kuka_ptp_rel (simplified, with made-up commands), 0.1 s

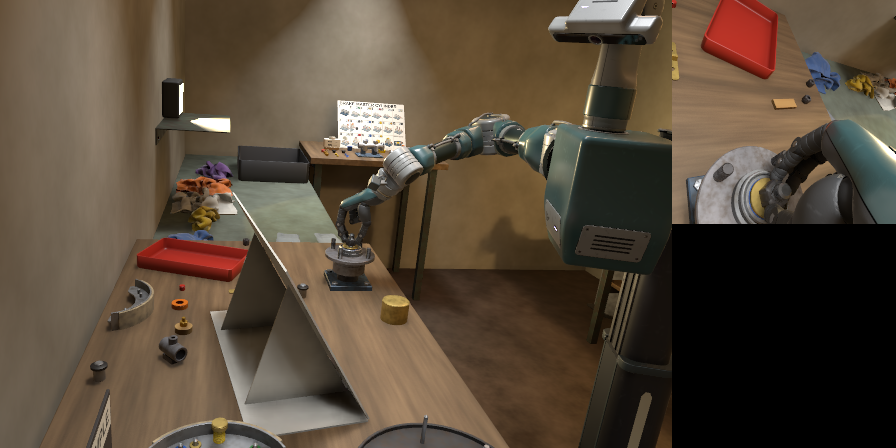R joints 88 72 -102 123 44 -70 84, 496 -277 118, 0 1 -100, 93 -36 0, 16, tips 15 32 123, 23 64 125, 5 61 124, -10 43 56, -22 42 51. Torso joints 741. Base. Camera 342 1031 555, 14 -95 -29, -98 -17 8

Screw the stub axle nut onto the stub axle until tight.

PTP_REL {A1 -1.01, A2 -3.77, A3 1.59, A4 -2.04, A5 2.27, A6 -8.17, A7 10.02}
GRIP(0.7)
